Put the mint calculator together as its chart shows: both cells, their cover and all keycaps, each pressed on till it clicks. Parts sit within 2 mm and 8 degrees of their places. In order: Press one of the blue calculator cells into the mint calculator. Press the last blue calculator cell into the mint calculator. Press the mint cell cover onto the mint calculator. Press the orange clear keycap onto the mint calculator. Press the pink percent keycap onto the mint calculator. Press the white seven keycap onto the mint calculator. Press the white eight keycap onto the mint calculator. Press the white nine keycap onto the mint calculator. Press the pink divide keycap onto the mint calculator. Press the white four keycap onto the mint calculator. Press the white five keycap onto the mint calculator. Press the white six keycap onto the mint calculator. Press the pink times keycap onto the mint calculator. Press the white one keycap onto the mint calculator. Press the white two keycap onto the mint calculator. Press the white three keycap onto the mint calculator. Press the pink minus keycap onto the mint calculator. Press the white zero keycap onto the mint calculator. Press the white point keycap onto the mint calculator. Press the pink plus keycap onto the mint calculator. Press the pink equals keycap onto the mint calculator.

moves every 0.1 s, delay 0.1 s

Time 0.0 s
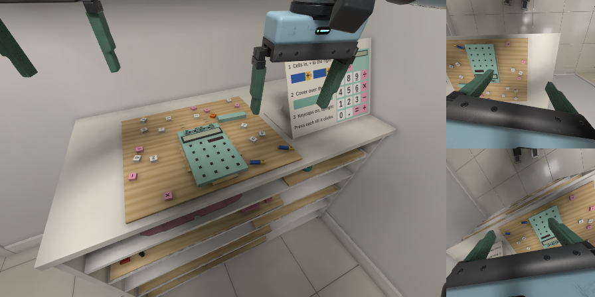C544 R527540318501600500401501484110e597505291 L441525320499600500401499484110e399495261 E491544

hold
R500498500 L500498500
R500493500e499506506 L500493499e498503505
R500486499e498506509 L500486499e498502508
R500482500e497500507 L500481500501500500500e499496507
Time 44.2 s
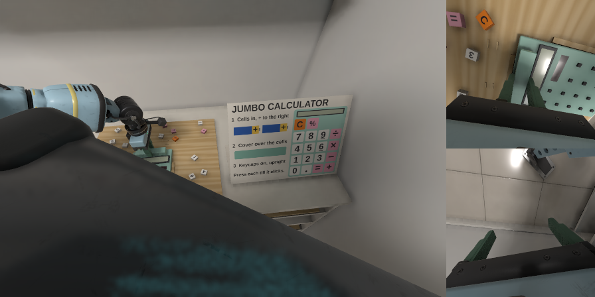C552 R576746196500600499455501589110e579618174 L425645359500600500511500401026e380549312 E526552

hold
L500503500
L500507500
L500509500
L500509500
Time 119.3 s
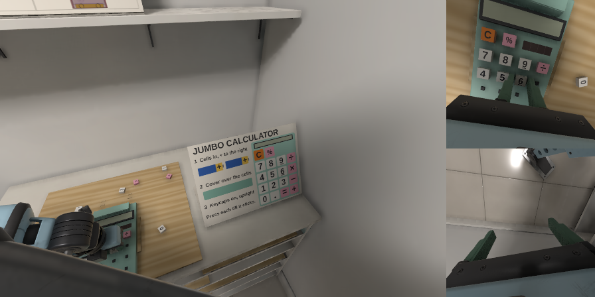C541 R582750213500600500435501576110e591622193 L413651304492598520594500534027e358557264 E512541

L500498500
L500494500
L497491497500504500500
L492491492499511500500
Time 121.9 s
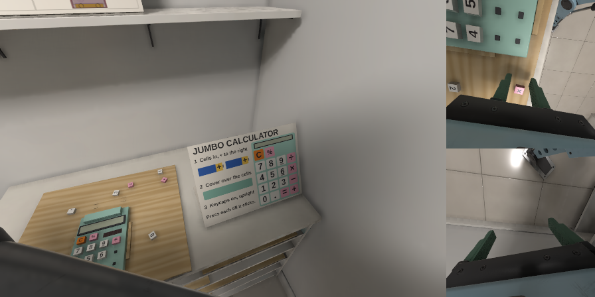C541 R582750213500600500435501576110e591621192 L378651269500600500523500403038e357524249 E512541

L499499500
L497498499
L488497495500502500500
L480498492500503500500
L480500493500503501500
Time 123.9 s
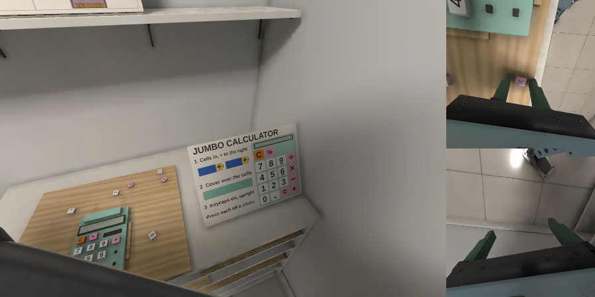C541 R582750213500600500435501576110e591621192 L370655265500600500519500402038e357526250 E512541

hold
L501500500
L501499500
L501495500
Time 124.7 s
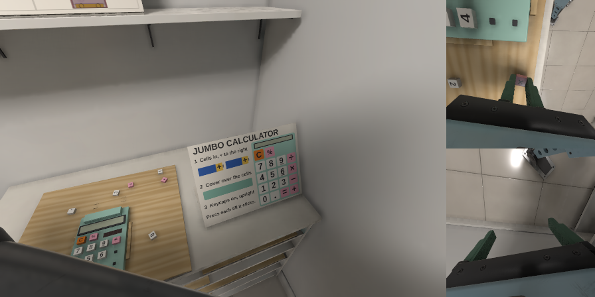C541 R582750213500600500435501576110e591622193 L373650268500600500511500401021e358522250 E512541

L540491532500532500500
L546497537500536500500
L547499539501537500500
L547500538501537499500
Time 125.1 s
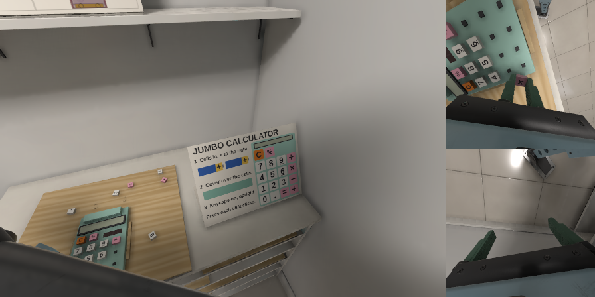C541 R582750213500600500435501576110e591621192 L390647282499600500464500407021e358525255 E512541

L547500538501537500500
L546500538501537500500
L544500536501535500500
L537501530500529500500
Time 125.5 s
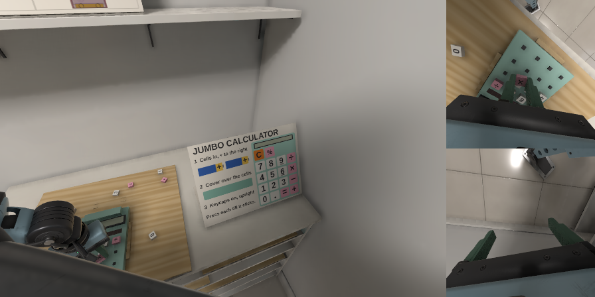C541 R582750213500600500435501576110e591621192 L413647300500600500417501444021e357554262 E512541

L528502523500522500500
L517503515501514500500
L508504507501507501500
L503503502500503501500
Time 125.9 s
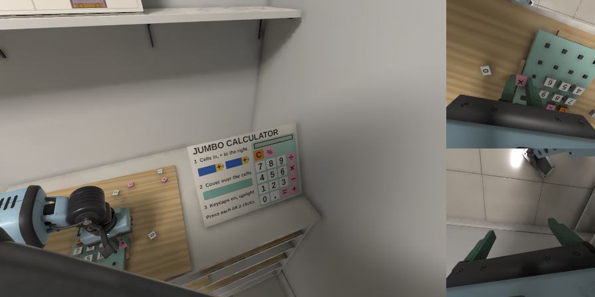C541 R582750213500600500435501576110e591621192 L421648307500600500407500464021e360567265 E512541

L501502500500501500500
hold
hold
hold
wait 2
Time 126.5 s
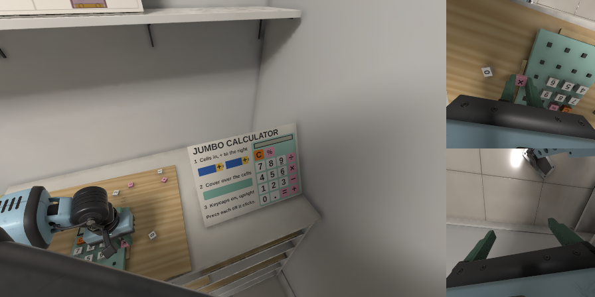C541 R582750213500600500435501576110e591621192 L421648307500600500406500465021e361569265 E512541

L499499500
L497497498
L490496493500502500500
L483497488499503500500
L484500489499503500500
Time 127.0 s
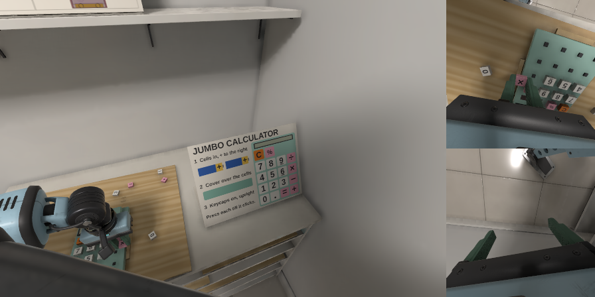C541 R582750213500600500435501576110e591621192 L418647305500600500406500467021e359563264 E512541

L489503492
L494503496500501500500
L498502499
hold
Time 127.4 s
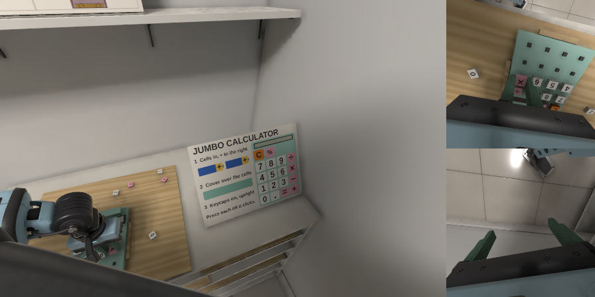C541 R582750213500600500435501576110e591621192 L414648302500600500405500469021e358559263 E512541

hold
hold
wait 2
L500502501
L500505501
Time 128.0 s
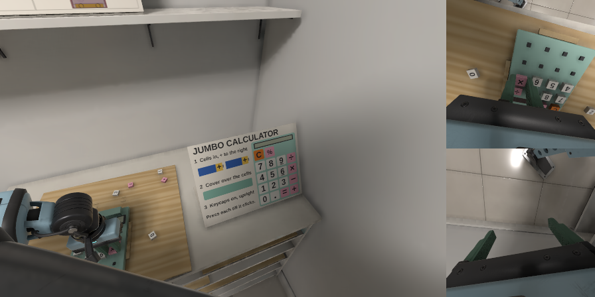C541 R582750213500600500435501576110e591622193 L414648303500600500405500469021e358559263 E512541

L500507500
L500506500
L500507500
L500508500
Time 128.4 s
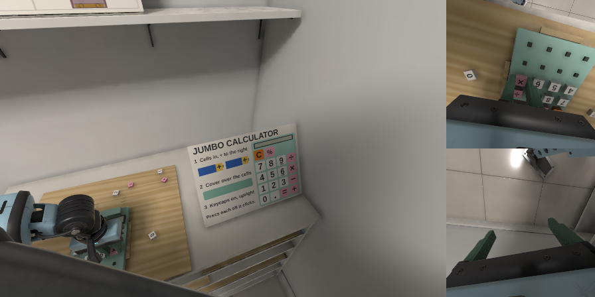C541 R582750213500600500435501576110e591622193 L414651303500600500405500470021e358561263 E512541

L500509500
L500510500
L500506500
L500502500
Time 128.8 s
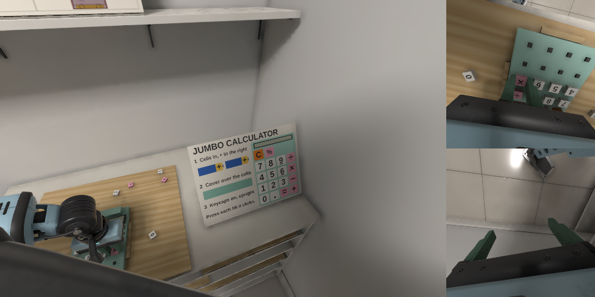C541 R582751213500600500435500576110e591622193 L414652303499600500405499470021e358562263 E512541

L500501500
hold
hold
hold
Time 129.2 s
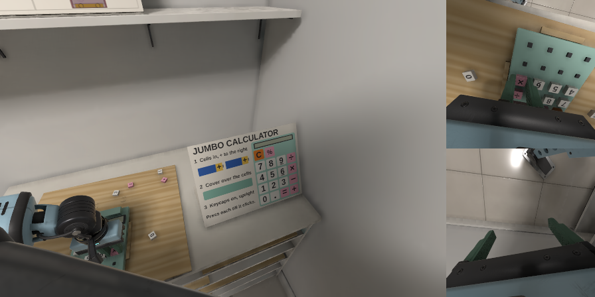C541 R582750213500600500435501576110e591621192 L414651303500600500405500470021e358562263 E512541

L500501500500500500510
L500501500500500500505
hold
hold
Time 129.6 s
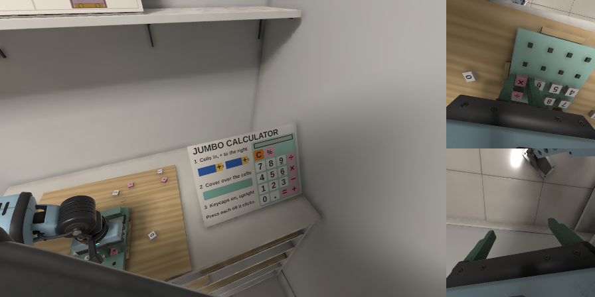C541 R582750213500600500435501576110e591621192 L414652303500600500405500470026e358562263 E512541

hold
L500495500
L500490500
L500487500
L501487502500498500510
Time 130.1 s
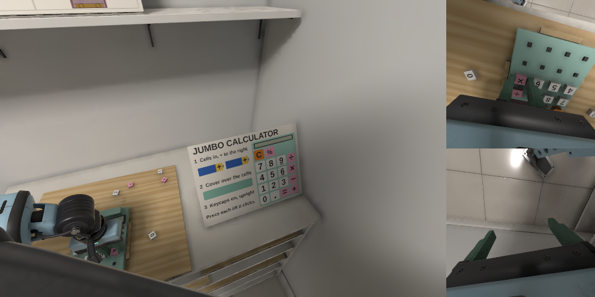C541 R582750213500600500435501576110e591621192 L414650303500600500405500469026e358560263 E512541

L501492509499490500500
L502497517499482499500
L503500528499472499500
L504500535498464499500
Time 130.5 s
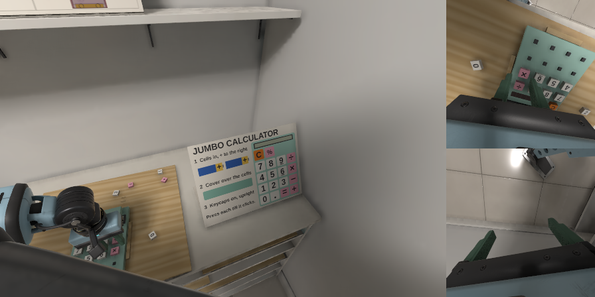C541 R582750213500600500435501576110e591621193 L415646306500600499410500457036e358561263 E512541

L505501539498459498500e513528515
L506500540499459498500e514525516
L506500539499459498500
L505500539499458498500
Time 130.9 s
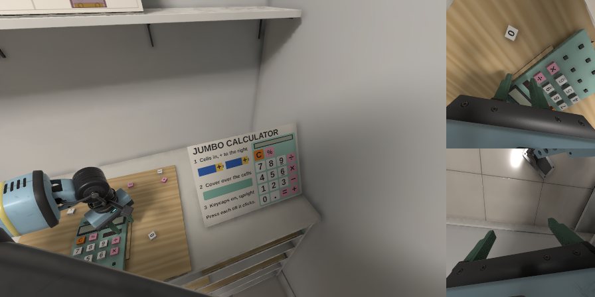C541 R582750212500600500435501576110e591621192 L417646324504600498455500411036e365575271 E512541

L505501539499458498500
L505500540500459498500
L505500539501459498500
L505499539501459498500
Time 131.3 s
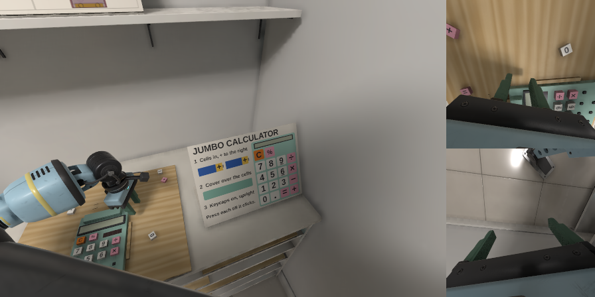C541 R582750212500600500435501576110e591621192 L419646339508600500508499400036e371582276 E512541

L505500539501459498500
L505500540501459498500
L505500540502458499500
L505500539502459499500
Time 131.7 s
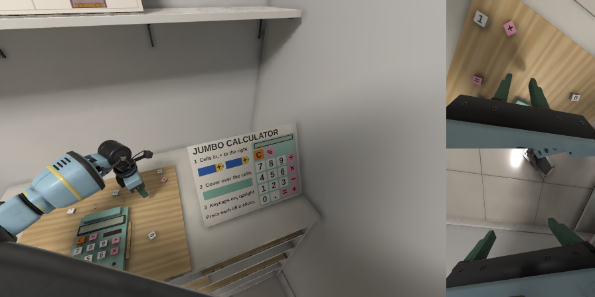C541 R582750212500600500435501576110e591621192 L421646356509599506564499423036e381589284 E512541

L505500539502459499500
L505500539502459500500
L505500539502459500500
L504501537501461500500
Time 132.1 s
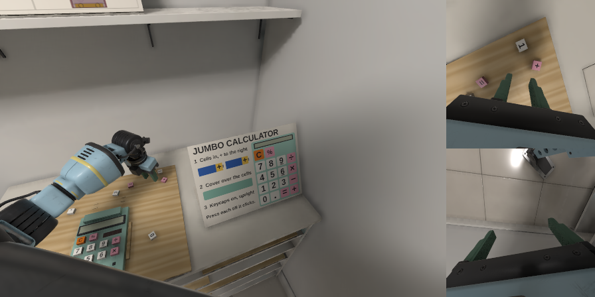C541 R582750212500600500435501576110e591621192 L423646373504599512597500475036e394592294 E512541

L503504531501468500500
L503507523501476501500
L502509514500484501500
L501508507500492500500
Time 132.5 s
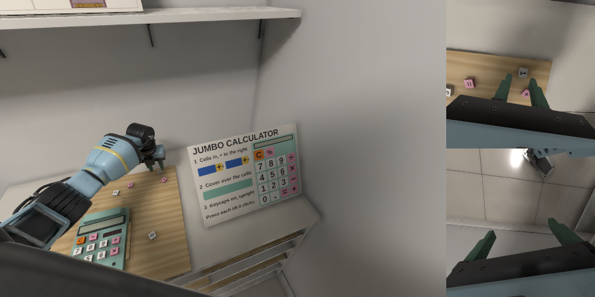C541 R582750212500600500435501576110e591621192 L425648387497599513597500526036e410589305 E512541

L499506503
L499504501
hold
hold
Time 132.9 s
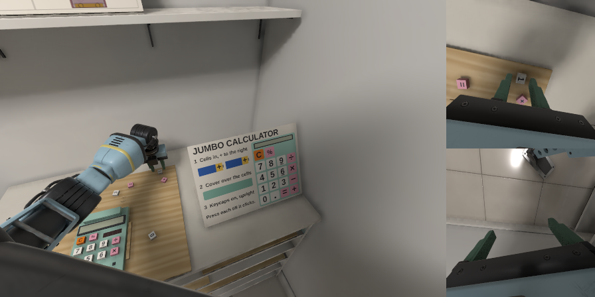C541 R582750212500600500435501576110e591621192 L425650388496599513595500530036e412589306 E512541

hold
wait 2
L501503500500499500500
L502507499
L502509499
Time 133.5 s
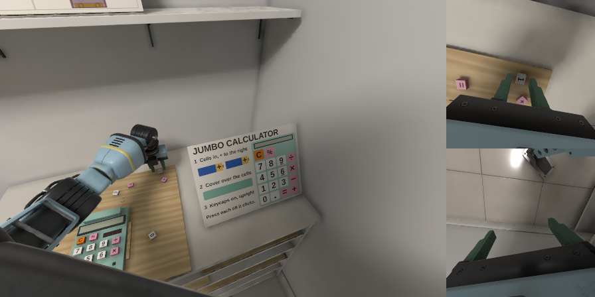C541 R582750212500600500435501576110e591621192 L425651388496599513595500531036e412590305 E512541

L500509499
L500507500
L500505500500500500464
hold
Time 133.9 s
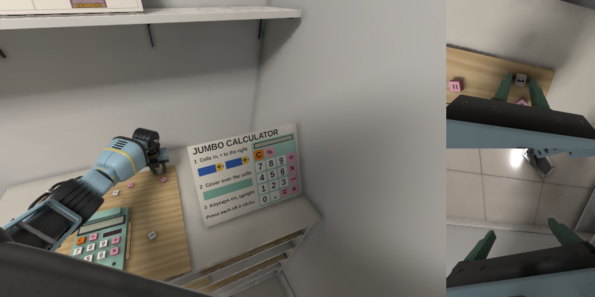C541 R582750212500600500435501576110e591621192 L426655388496599513595500531036e413590305 E512541

hold
hold
L500499500
L500495500
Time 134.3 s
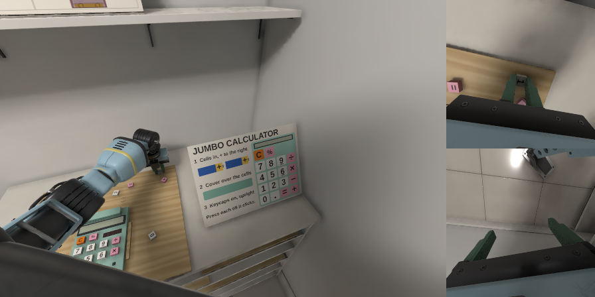C541 R582750212500600500435501576110e591621192 L426655388496599513595500531019e413590305 E512541

L499489498500499500500
L496482489500495500500e485506489
L492479477500490500500
L487483463500484500500
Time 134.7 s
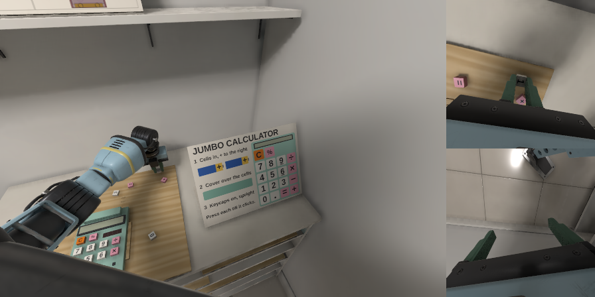C541 R582750212500600500435501576110e591621192 L425650386496599513594500534019e410591303 E512541

L483487451499479500500
L480494444499476500500
L480498442499474499500
L480501440499473499500
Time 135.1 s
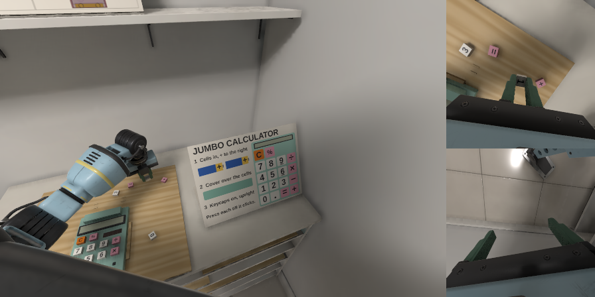C541 R582750212500600500435501576110e591621192 L418644367491599512581500559019e394597289 E512541

L479500440499473499500e463496457
L479501440499473500500e464491458
L479501440499473500500
L480502439498474499500
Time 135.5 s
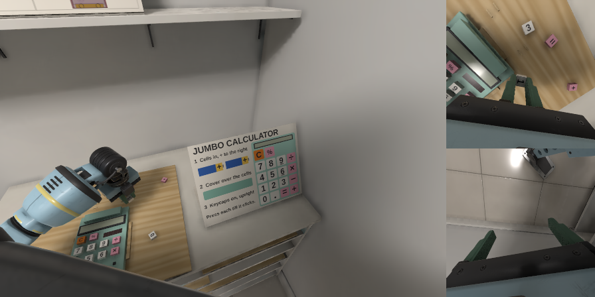C541 R582750212500600500435500576110e591622192 L409644338487599507548499588019e375596265 E512541

L479500442499474499500e472480455
L481501445499475500500e473473459
L483501449499477500500
L483501451499478500500
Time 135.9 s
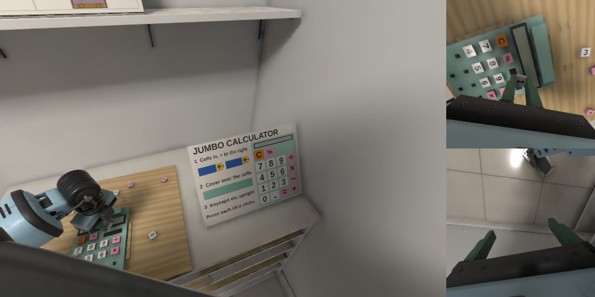C541 R582750213500600500435500576110e591622193 L401645314486599502513499599019e364586247 E512541

L483500451499478500500
L483501452499478500500
L485503458499481500500
L488505468500486500500
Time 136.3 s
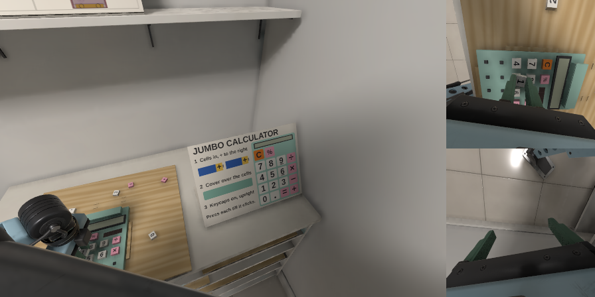C541 R582750213500600500435500576110e591622193 L394645294487599497480500598019e364586225 E512541

L493507480500492500500
L497507491500496500500
L499506498
hold
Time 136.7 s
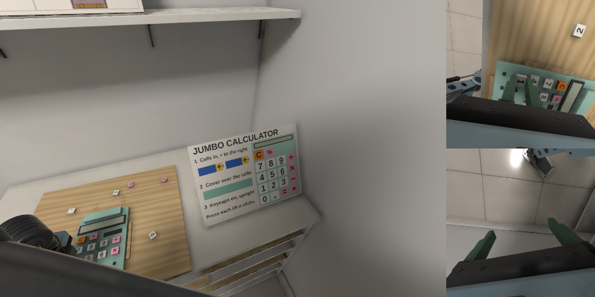C541 R582750213500600500435501576110e591622193 L391647286487599496469500595019e367587218 E512541

L500502500
hold
hold
hold
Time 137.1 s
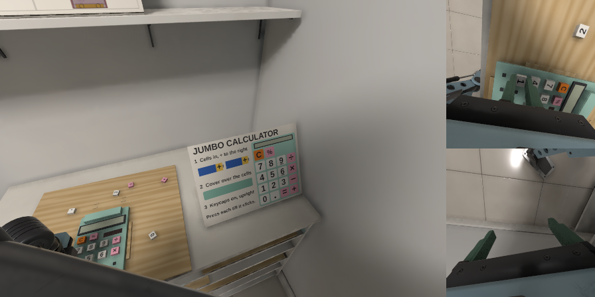C541 R582750213500600500435501576110e591622193 L391648286487599496470500595019e367587218 E512541

hold
L501501499
L501503499
L501505499
L500506500
L500507500
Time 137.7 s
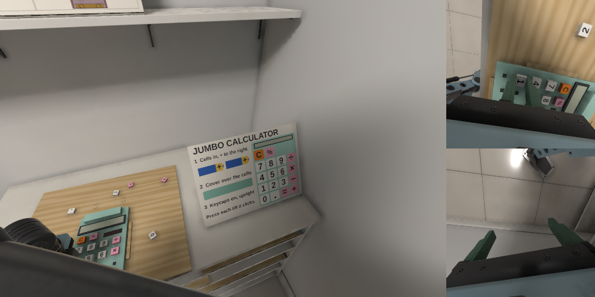C541 R582750213500600500435501576110e591622193 L391650286487599496470500595019e367587218 E512541

L500508500
L500508500
L500511500
L500507500
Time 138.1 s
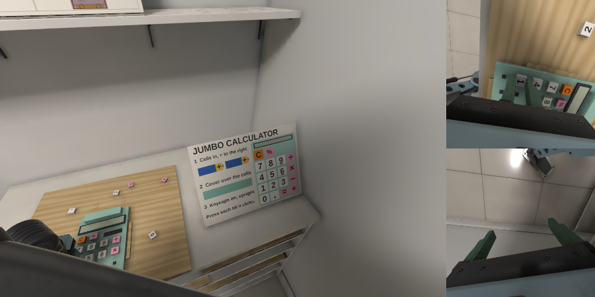C541 R582751213500600500435500576110e591622193 L391651287486599496470499595019e367588219 E512541

L500502500
L500501500
hold
hold
hold
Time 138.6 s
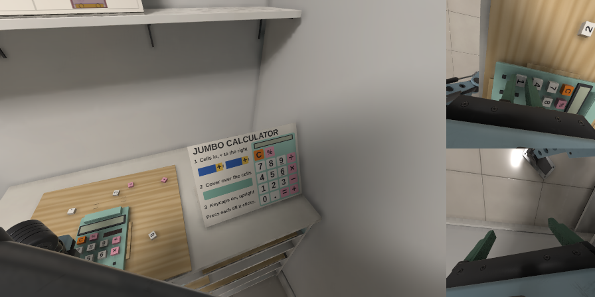C541 R582750213500600500435501576110e591622193 L391651286487599496470500595019e367588218 E512541

L500501500500500500510
L500501500500500500505
hold
hold
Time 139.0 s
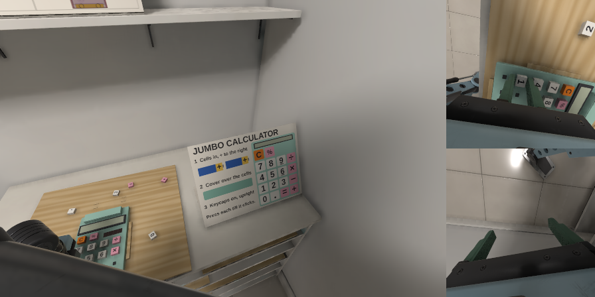C541 R582750213500600500435501576110e591622193 L391651286487599496470500595024e367588218 E512541

L500499500
L500495500
L500490500
L500488500
L500488500500502500514
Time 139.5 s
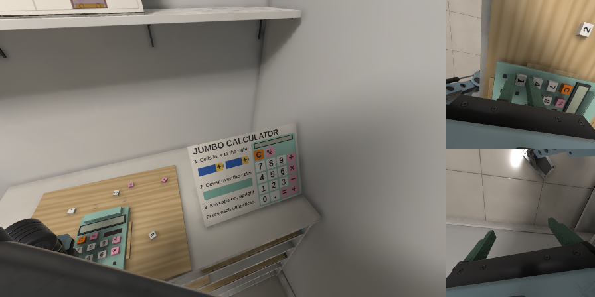C541 R582750213500600500435501576110e591622193 L391649286487599496470500595024e367588218 E512541

L497492501500510500500
L495497502500519500500
L492500503500528499500e490480499
L490501504500536499500e490474498
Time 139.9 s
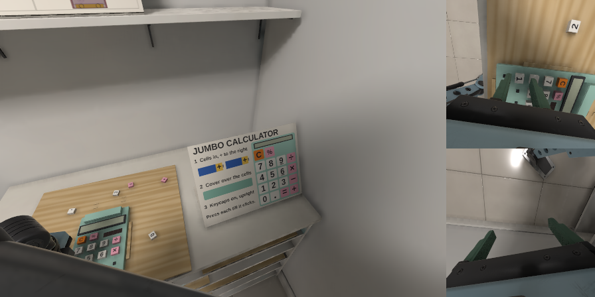C541 R582750213500600500435501576110e591622193 L390646286486599498484500599038e365584218 E512541

L489500505500541499500e490475499
L489500505500542499500e495484494
L489500505500542499500e502497489
L488499505500542499500e506505488
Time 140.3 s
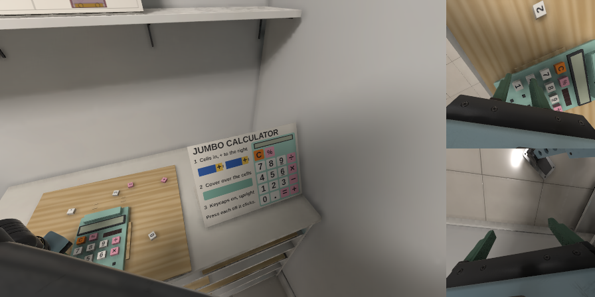C541 R582750212500600500435501576110e591621192 L385646288490599505547500588038e362575215 E512541

L488501504499542499500e506507490
L489500505499542500500e503504493
L489500505499542500500e501501498
L489500505499542500500e501502500
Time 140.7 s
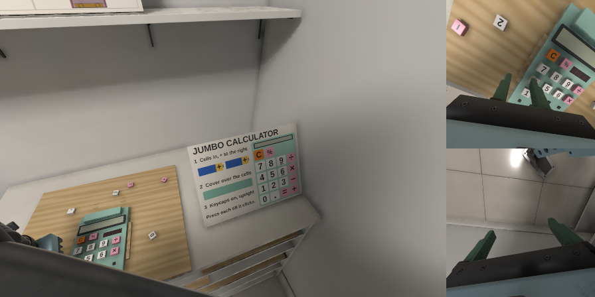C541 R582750213500600500435500576110e591622193 L380646291496600508590500544038e363577213 E512541

L488501504499542500500e498497503
L488499505499542501500e498499505
L489500504499542501500e497497507
L489501504499542501500e497497506
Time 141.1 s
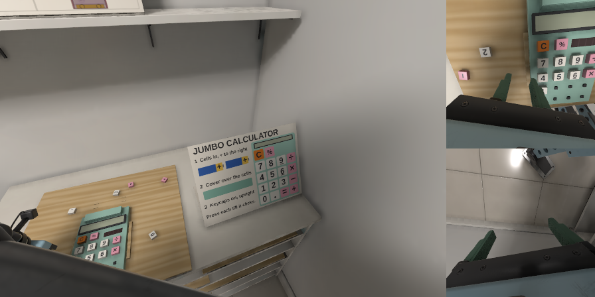C541 R582751213500600500435500576110e591622193 L376646293501600507600500491038e363577214 E512541

L489500504499542501500e497498509
L489499505499542501500e494492510
L488500505499543502500e496497510
L488500505499543502500e497498508
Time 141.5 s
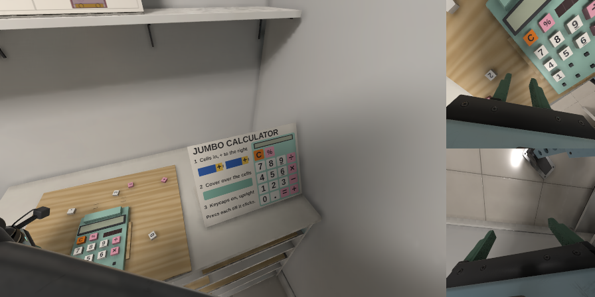C541 R582750213500600500435501576110e591621193 L370646294503600503570500429038e361574218 E512541

L489500504499542502500e496495508
L489501504500542502500e497497509
L489500505500542502500e498499506
L489500504500542502500
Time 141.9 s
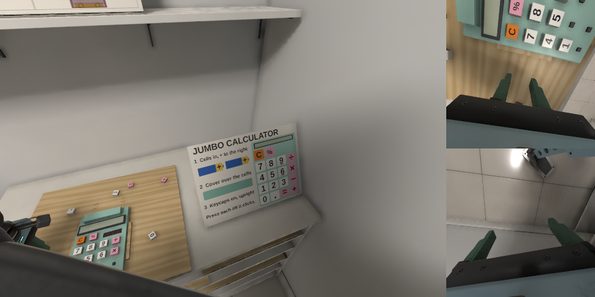C541 R582750213500600500435501576110e591621192 L366646296502600501515500401038e359573221 E512541

L489500504500542502500
L489500505501542502500e499500504
L488500505501542501500e500502503
L489500505500542501500e498497506
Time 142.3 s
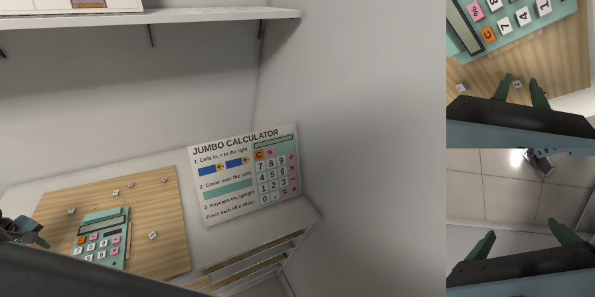C541 R582750213500600500435501576110e591621192 L361646298500600500461500408038e359572223 E512541

L489500504500541501500e496491508
L489501504500539500500
L491504503500533500500
L493507503500526501500
